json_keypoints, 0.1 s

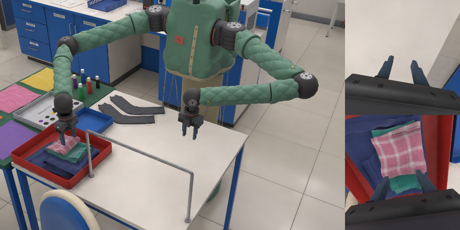R 894 -250 104, 0 0 -100, -100 0 0, 66. L 631 278 171, 0 0 -100, 0 100 0, 44. Base. Camera 1940 863 1242, -74 -38 -56, -48 87 4
{"right": {"points": [893.6, -249.4, 223.8, 936.6, -249.6, 103.7, 850.4, -249.6, 103.8]}, "left": {"points": [631.8, 278.5, 290.6, 631.3, 310.2, 170.5, 631.0, 246.4, 170.6]}, "base": [0.0, 0.0, 0.000]}

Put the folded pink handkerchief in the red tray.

{"right": {"points": [893.7, -248.7, 222.3, 936.7, -248.9, 102.3, 850.5, -248.8, 102.4]}, "left": {"points": [631.9, 278.5, 290.5, 631.5, 310.2, 170.4, 631.2, 246.4, 170.6]}}
